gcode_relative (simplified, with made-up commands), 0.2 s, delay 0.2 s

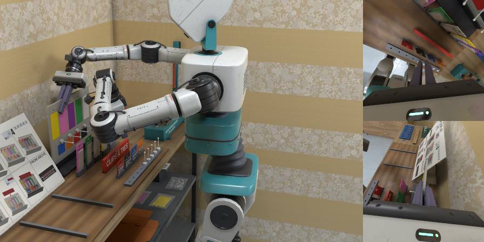R 653 16 1051, 7 70 -71, 100 -9 1, 6. L 397 -6 964, -14 -28 -95, 61 -78 14, 9. Base. Camera -162 1564 1623, 19 -92 -34, -98 -21 1

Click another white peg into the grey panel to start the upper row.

T1 G91 G1 X0.0 Y0.0 Z0.0 A0.0 B0.0 C0.0 S0.0
T2 G91 G1 X-21.2 Y-9.2 Z-35.0 A-2.8 B7.6 C3.7 S9.5
